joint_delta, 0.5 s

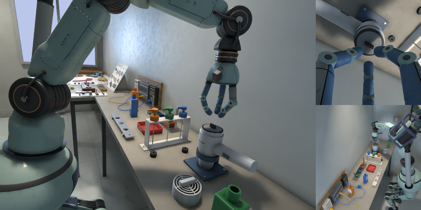R joints 30 17 81 6 72 -124, 447 -250 208, 0 0 -100, -5 100 0, 22, tips 0 -19 147, 16 10 147, -16 10 147. Torso joints 167. Base. Camera 61 -588 351, 44 85 -28, 89 -44 8

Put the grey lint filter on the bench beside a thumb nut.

R502520530502451514501t500500500i500500500m500500500
